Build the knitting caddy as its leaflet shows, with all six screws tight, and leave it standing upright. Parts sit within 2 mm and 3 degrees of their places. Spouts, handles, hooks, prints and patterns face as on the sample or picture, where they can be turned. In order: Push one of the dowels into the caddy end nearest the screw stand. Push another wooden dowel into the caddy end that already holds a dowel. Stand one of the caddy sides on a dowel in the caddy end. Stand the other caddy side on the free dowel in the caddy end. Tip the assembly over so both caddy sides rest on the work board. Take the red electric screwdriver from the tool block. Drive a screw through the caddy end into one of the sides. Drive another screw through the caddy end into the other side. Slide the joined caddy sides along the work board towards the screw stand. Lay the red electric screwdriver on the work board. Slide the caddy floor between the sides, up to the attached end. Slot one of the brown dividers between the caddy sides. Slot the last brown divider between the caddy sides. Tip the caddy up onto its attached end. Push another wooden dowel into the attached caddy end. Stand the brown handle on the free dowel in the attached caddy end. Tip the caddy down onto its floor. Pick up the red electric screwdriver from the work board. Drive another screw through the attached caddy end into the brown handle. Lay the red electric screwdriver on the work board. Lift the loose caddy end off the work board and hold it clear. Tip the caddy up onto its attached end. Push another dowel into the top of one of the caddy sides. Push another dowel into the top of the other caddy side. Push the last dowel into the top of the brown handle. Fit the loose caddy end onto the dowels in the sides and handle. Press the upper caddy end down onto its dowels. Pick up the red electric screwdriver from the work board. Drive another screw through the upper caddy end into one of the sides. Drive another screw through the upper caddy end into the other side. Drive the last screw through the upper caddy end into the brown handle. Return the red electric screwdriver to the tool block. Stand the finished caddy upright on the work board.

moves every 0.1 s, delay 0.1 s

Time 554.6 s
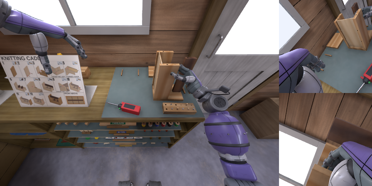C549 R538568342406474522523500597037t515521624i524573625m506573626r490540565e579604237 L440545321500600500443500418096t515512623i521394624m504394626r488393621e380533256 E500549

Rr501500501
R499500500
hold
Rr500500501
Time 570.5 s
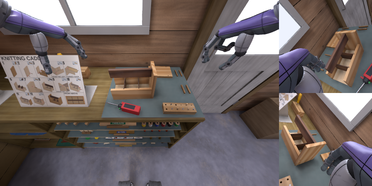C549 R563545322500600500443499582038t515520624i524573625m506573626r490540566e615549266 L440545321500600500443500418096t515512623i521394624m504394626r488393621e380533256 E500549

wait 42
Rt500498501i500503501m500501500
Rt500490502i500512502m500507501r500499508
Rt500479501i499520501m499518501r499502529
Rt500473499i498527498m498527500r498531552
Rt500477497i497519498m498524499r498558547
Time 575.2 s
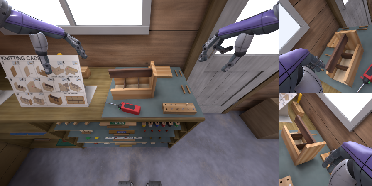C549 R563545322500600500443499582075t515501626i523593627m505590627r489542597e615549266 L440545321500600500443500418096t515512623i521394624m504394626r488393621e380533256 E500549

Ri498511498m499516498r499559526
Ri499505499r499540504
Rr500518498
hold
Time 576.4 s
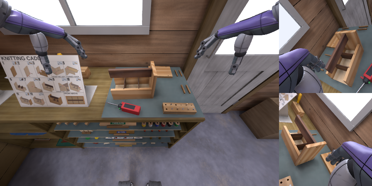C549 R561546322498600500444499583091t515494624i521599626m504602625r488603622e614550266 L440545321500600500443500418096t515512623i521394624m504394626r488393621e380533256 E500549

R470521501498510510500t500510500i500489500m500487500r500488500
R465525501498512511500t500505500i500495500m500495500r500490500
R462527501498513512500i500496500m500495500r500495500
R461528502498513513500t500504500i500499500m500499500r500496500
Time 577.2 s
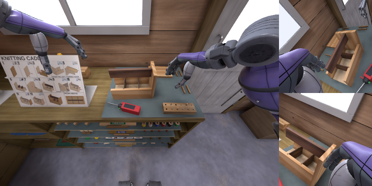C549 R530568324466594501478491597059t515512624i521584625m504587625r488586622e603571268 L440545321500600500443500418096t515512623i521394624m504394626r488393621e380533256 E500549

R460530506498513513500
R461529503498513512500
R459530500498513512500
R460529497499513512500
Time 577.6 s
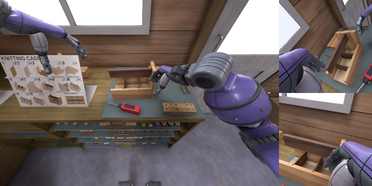C549 R511580326449586506498493600061t515509624i521585625m504586625r488586622e590585268 L440545321500600500443500418096t515512623i521394624m504394626r488393621e380533256 E500549

R461529494499513512500
R462529493498513512500
R465530494498512512500
R473531495499510509500
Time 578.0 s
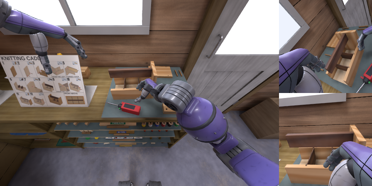C549 R494592324437576514518497598061t515509624i521585625m504586625r488586622e574599259 L440545321500600500443500418096t515512623i521394624m504394626r488393621e380533256 E500549

R481533496500507506500e485516477
R489528498500504503500
R496520500
R500510500
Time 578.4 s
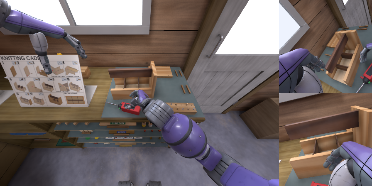C549 R487604322432571519527500596061t515509624i521585625m504586625r488586622e570604251 L440545321500600500443500418096t515512623i521394624m504394626r488393621e380533256 E500549

hold
hold
R500500500
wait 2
R500500500500500501500
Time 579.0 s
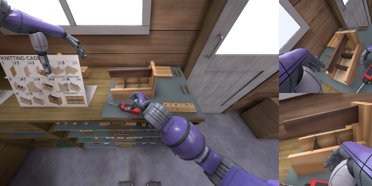C549 R487606322432571519527500596061t515509624i521585625m504586625r488586622e570604251 L440545321500600500443500418096t515512623i521394624m504394626r488393621e380533256 E500549

hold
hold
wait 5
R500503500
R500507500
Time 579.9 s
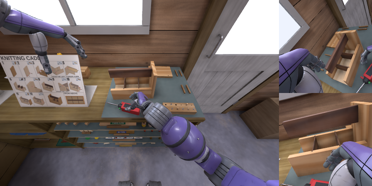C549 R487606322432571519527500596061t515509624i521585625m504586625r488586622e571604250 L440545321500600500443500418096t515512623i521394624m504394626r488393621e380533256 E500549

R500513500
R500518500
R500520500
R500519500
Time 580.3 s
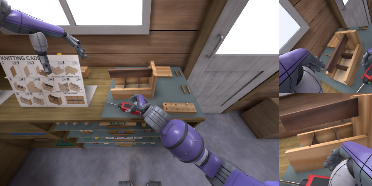C549 R487613322432571519527500596061t515509624i521585625m504586625r488586622e571605247 L440545321500600500443500418096t515512623i521394624m504394626r488393621e380533256 E500549

R500514500
R500510499
R500505500
R500502500
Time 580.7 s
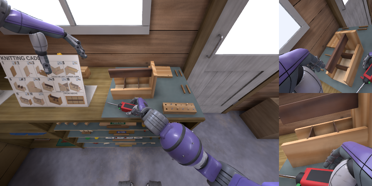C549 R487618322432571519527500596061t515509624i521585625m504586625r488586622e571605245 L440545321500600500443500418096t515512623i521394624m504394626r488393621e380533256 E500549

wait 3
Rt500502500i500498500m500498500r500498500
Rt500505500i500495500m500495500r500495500
Ri500495500
Rt500505500i500495500m500495500r500495500
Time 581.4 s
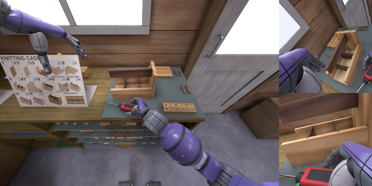C549 R487618322432571519527500596054t515512624i521581625m504582625r488582622e571605245 L440545321500600500443500418096t515512623i521394624m504394626r488393621e380533256 E500549

Rt500504500i500495500m500495500r500495500
Rt500504500i500495500m500495500r500495500
Rt500504500i500495500m500495500r500495500
Rt500504500i500495500m500495500r500495500
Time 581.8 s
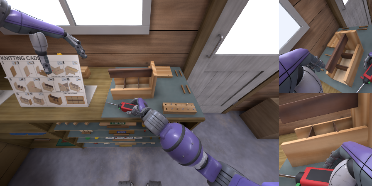C549 R487618322432571519527500596044t515517624i521575625m504576625r488576622e571605245 L440545321500600500443500418096t515512623i521394624m504394626r488393621e380533256 E500549

Rt500504500i500495500m500495500r500495500
Rt500504500i501500500m500495500r500495500
Ri500498500m500499500r500495500
Rt501519496i500490498m500496499r500497499
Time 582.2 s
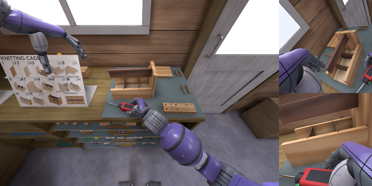C549 R487618322432571519527500596040t515518625i521573625m504572625r488571622e571605245 L440545321500600500443500418096t515512623i521394624m504394626r488393621e380533256 E500549

Rt503533490i499482495m500493497r500495499
Rt503539486i499480494m500491497r500494498
Rt503539486i499478494m500489497r500495499
Rr500494499
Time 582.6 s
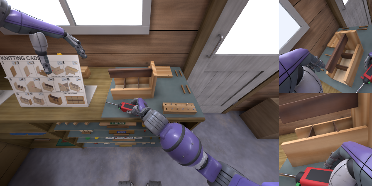C549 R487618322432571519527500596036t516521624i520571625m504572625r488571622e571605245 L440545321500600500443500418096t515512623i521394624m504394626r488393621e380533256 E500549

Ri500478493
hold
hold
hold
hold
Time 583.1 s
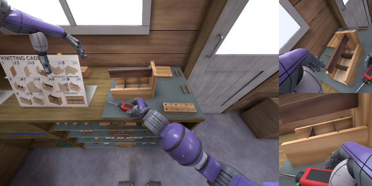C549 R487618322432571519527500596036t516520624i521571625m504571625r487570622e571605245 L440545321500600500443500418096t515512623i521394624m504394626r488393621e380533256 E500549

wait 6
Rt501538486
hold
hold
hold
R500496501e502498505
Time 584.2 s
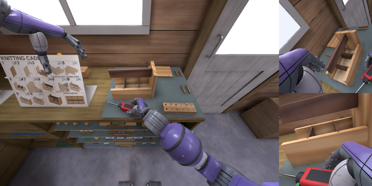C549 R487618322432571519527500596036t515520624i521571625m504571625r487571622e571605245 L440545321500600500443500418096t515512623i521394624m504394626r488393621e380533256 E500549

R500491501
R500484500500500500500
R500479499
R500476500
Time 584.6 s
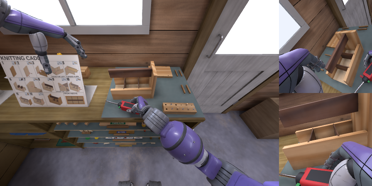C549 R487612322432571519527500596036t515520624i521571625m504571625r487571622e571605248 L440545321500600500443500418096t515512623i521394624m504394626r488393621e380533256 E500549

R500476500
R500482500
R500487500
hold
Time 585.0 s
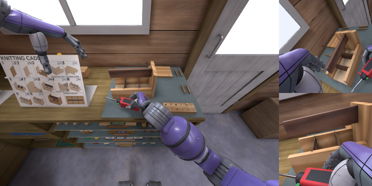C549 R487604322432571519527500596036t515520624i521571625m504571625r487571622e570604251 L440545321500600500443500418096t515512623i521394624m504394626r488393621e380533256 E500549

R500498500
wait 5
Ri500479494r501493498
hold
hold
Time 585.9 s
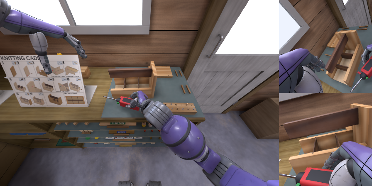C549 R487604322432571519527500596036t515520624i521571625m504571625r487571622e570604251 L440545321500600500443500418096t515512623i521394624m504394626r488393621e380533256 E500549

hold
hold
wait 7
R503497499501498499500
R508495499503496496500e514493505
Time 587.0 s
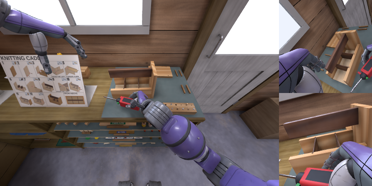C549 R487604322432571519526499597036t515520624i522571625m504571625r488571622e571604251 L440545321500600500443500418096t515512623i521394624m504394626r488393621e380533256 E500549

R515492499505493493500e523489508
R520489499507490491500e529485508
R523489501508489490500e533482508
R523488502509488489500
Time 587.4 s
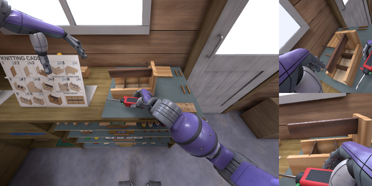C549 R495600322439577518513487598036t515520624i522571625m504571625r488571622e582598255 L440545321500600500443500418096t515512623i521394624m504394626r488393621e380533256 E500549

R524489503508488488500
R524489504508488489500
R523490505509488489500
R524490506509488489500
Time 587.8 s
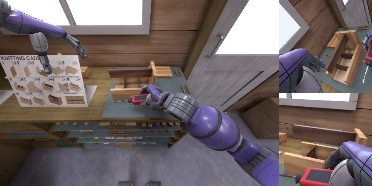C549 R506596324450585518491474596036t515520624i522571625m504571625r488571622e595588257 L440545321500600500443500418096t515512623i521394624m504394626r488393621e380533256 E500549

R525490505508488489500
R526489505509488488500
R526488503509488489500
R526488502509488489500
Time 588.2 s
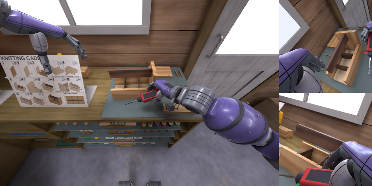C549 R517592326462590522469465589036t515520624i522571625m504571625r488571622e607575257 L440545321500600500443500418096t515512623i521394624m504394626r488393621e380533255 E500549

R527487501508488489500
R527487501508488488500
R527487499509488488500
R526487497509488489500
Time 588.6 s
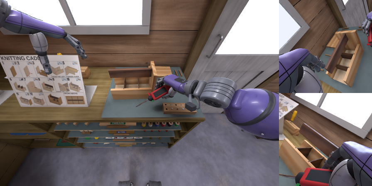C549 R529587327473592528448462576036t515520624i522571625m504571625r488571622e617561253 L440545321500600500443500418096t515512623i521394624m504394626r488393621e380533255 E500549

R526486496508488489500
R527485495509488488500
R526486494509488488500
R525486493508488489500
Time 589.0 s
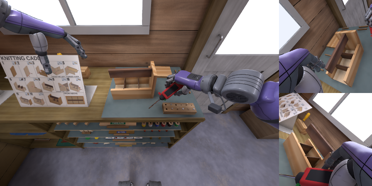C549 R541581325483592536429463560036t515520624i522571625m504571625r488571622e624547245 L440545321500600500443500418096t515512623i521394624m504394626r488393621e380533256 E500549

R525486492508488489500
R524486491509488488500
R522487490509488488500
R522487490509488488500
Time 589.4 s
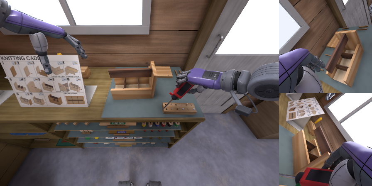C549 R551576322491589545414470542036t515520624i522571625m504571625r488571622e627535236 L440545321500600500443500418096t515512623i521394624m504394626r488393621e380533256 E500549

R522488491509488488500
R523488492508487488500
R524488494508487488500
R524488495509488488500
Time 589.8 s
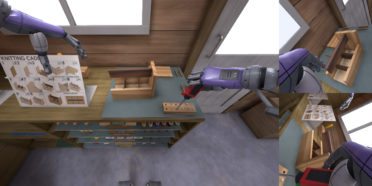C549 R562570319496583555404482522036t515520624i522571625m504571625r488571622e627526228 L440545321500600500443500418096t515512623i521394624m504394626r488393621e380533256 E500549

R524489496509488488500
R525490496509488488500
R523492497508489489500
R521496498507490491500
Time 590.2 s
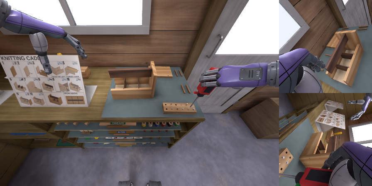C549 R572566318499575566400496503036t515520624i522571625m504571625r488571622e626521221 L440545321500600500443500418096t515512623i521394624m504394626r488393621e380533256 E500549

R515506499505493493500
R509513499503496496500
R503514499501498498500
R501510500
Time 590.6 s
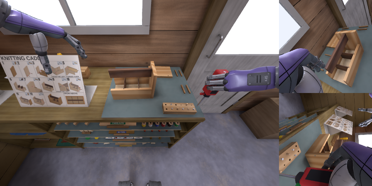C549 R576570317499572569400503496036t515520624i522571625m504571625r488571622e626522220 L440545321500600500443500418096t515512623i521394624m504394626r488393621e380533256 E500549

R500506500
hold
hold
hold
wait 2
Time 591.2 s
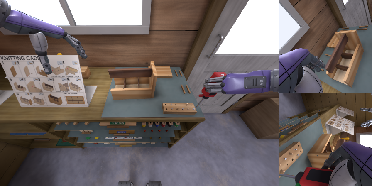C549 R576571317499572569400503496036t515520624i522571625m504571625r488571622e626522220 L440545321500600500443500418096t515512623i521394624m504394626r488393621e380533256 E500549

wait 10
R499502499501500500500
R498504499
R498505499501501500500
R498505499501501500500
R499503499
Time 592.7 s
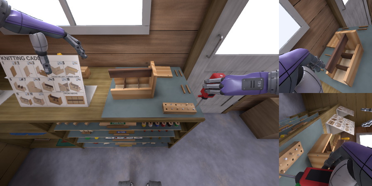C549 R576573317500571570400503497036t515520624i522571625m504571625r488571622e626522220 L440545321500600500443500418096t515512623i521394624m504394626r488393621e380533256 E500549

hold
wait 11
R500500500
R499501500
R499503500
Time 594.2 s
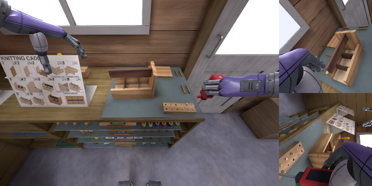C549 R576574317500571570400503497036t515520624i522571625m504571625r488571622e626522220 L440545321500600500443500418096t515512623i521394624m504394626r488393621e380533256 E500549

R499504500
R500505500
R500505500
R500505499
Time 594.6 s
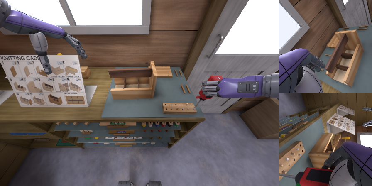C549 R575576317500571571400503497036t515520624i522571625m504571625r488571622e626522220 L440545321500600500443500418096t515512623i521394624m504394626r488393621e380533256 E500549

hold
R501499500
R501493500
R500485500
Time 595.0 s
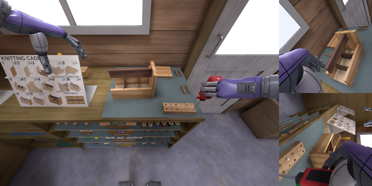C549 R575576317500571570400503497036t515520624i522571625m504571625r488571622e626522220 L440545321500600500443500418096t515512623i521394624m504394626r488393621e380533256 E500549

R500480500
R500479500
R500482500
R500486500
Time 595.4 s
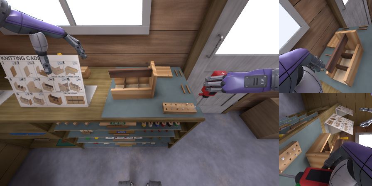C549 R576568317500571570400503497036t515520624i522571625m504571625r488571622e626521219 L440545321500600500443500418096t515512623i521394624m504394626r488393621e380533256 E500549

R500490500
hold
hold
R500499500
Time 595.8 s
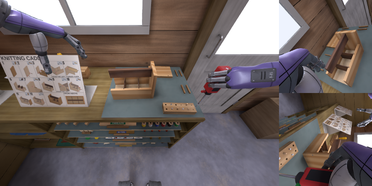C549 R576565317500571570400503497036t515520624i522571625m504571625r488571622e626521219 L440545321500600500443500418096t515512623i521394624m504394626r488393621e380533256 E500549

hold
hold
R499499499
hold
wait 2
